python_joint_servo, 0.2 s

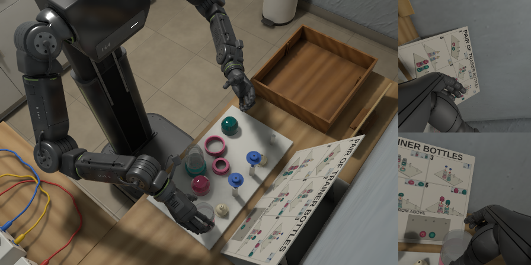R joints 24 33 -23 98 24 -57 56, 614 -220 137, 29 40 -87, 92 -36 14, 80, tips 13 -7 104, 18 86 105, 3 85 105, -10 86 102, -23 84 88. L joints 8 40 -33 115 65 0 96, 501 79 256, 25 -88 41, -93 -9 37, 68, tips 13 1 105, 17 -79 105, 4 -80 105, -10 -80 102, -22 -78 90. Torso joints 801. Base. Camera 863 -430 1074, -38 36 -85, 76 65 -6
right.servo_j([0.415, 0.574, -0.395, 1.713, 0.416, -0.988, 0.985])
right.gripper.move(0.080)
right.move_thumb(0.013, -0.007, 0.104)
right.move_index(0.018, 0.086, 0.105)
right.move_middle(0.003, 0.085, 0.105)
right.move_ring(-0.010, 0.086, 0.102)
right.move_little(-0.023, 0.084, 0.088)
left.servo_j([0.141, 0.697, -0.573, 2.003, 1.127, -0.006, 1.679])
left.gripper.move(0.068)
left.move_thumb(0.013, 0.001, 0.105)
left.move_index(0.017, -0.079, 0.105)
left.move_middle(0.004, -0.080, 0.105)
left.move_ring(-0.010, -0.080, 0.102)
left.move_little(-0.022, -0.078, 0.090)
torso.move(0.801)
base.move(0.000, 0.000, 0.000)

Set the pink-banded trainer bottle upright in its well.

right.servo_j([0.395, 0.563, -0.399, 1.682, 0.400, -0.945, 0.980])
right.move_thumb(0.013, -0.007, 0.105)
right.move_index(0.018, 0.085, 0.105)
right.move_little(-0.023, 0.085, 0.088)
left.servo_j([0.141, 0.697, -0.574, 2.003, 1.128, -0.005, 1.679])
left.move_index(0.018, -0.079, 0.105)
left.move_middle(0.004, -0.079, 0.105)
left.move_little(-0.023, -0.081, 0.089)
